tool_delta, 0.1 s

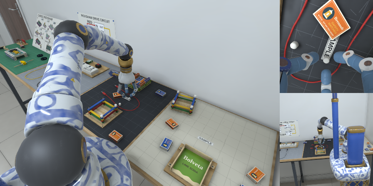R -71 574 740, 0 100 -1, 75 1 66, 29, tips 0 -23 146, 20 11 147, -20 11 147. Base. Camera 614, 0 61 79, 100 0 0

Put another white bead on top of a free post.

R498501502500500500501t500501500i500500499m500500500 B500500500
